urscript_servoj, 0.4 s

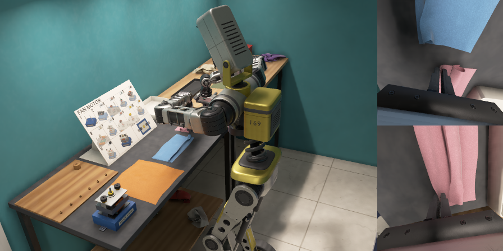R joints 66 77 -83 106 -101 74 -58, 388 -387 14, 4 0 -100, 100 -3 4, 5. L joints 78 -15 -98 66 80 -70 -9, 391 -189 17, 4 -18 -98, 100 -2 4, 6. Torso joints 428. Base. Camera -476 1312 970, 44 -76 -47, -88 -47 -7
servoj([1.1485, 1.3460, -1.4516, 1.8515, -1.7688, 1.2847, -1.0166]) # right
rq_move(244) # right
servoj([1.3632, -0.2591, -1.7107, 1.1547, 1.4033, -1.2291, -0.1537]) # left
rq_move(241) # left
set_torso([0.428])
set_base([0.000, 0.000, 0.0000])

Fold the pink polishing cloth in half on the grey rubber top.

servoj([1.1519, 1.3491, -1.4488, 1.8531, -1.7620, 1.2932, -1.0189]) # right
rq_move(240) # right
servoj([1.3646, -0.2583, -1.7079, 1.1588, 1.4135, -1.2359, -0.1537]) # left
rq_move(240) # left
set_base([0.000, 0.000, -0.0005])
